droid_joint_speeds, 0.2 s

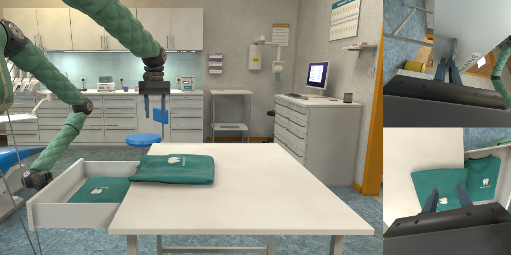R joints 104 25 -117 100 97 -72 -24, 768 -35 1063, 1 -8 -100, -100 -8 0, 44. L joints 30 47 -124 110 -92 -82 34, 304 144 699, 87 -50 0, 0 0 100, 10. Torso joints 805. Base. Camera 900 -1069 1228, 0 98 -20, 100 0 0

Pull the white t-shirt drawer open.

[0.00, 0.00, 0.00, 0.00, 0.00, 0.00, 0.00, 0.60, -0.03, 0.00, 0.00, 0.00, -0.03, -0.02, -0.01, 1.00, 0.000, 0.000, 0.000, 0.00]
